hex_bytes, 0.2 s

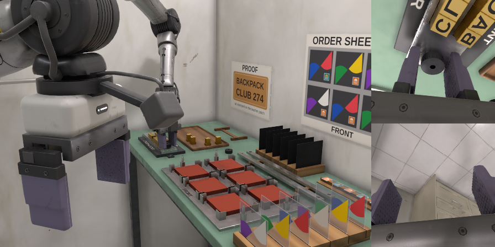R -105 156 338, 0 100 0, -35 0 -94, 94. L -73 402 1262, 0 100 0, 78 0 62, 34. Base. Camera 1326, 0 25 97, 100 2 0

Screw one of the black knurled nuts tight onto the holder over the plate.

8008008008008008000008057FC8007FE805326A2F800800800
